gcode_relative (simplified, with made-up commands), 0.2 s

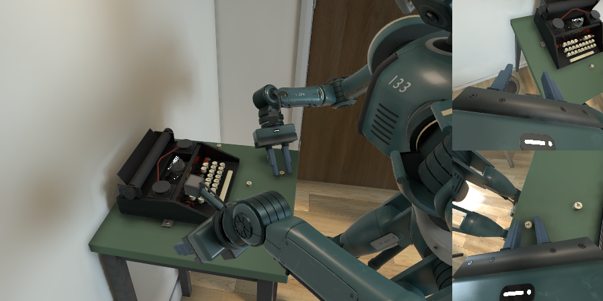R 320 -98 816, -31 62 -72, 90 44 0, 27. L 444 282 944, 60 -36 -71, -53 -85 -1, 60. Base. Camera 282 700 1444, 19 -79 -58, -98 -22 -3

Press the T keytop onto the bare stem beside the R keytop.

G4 P0
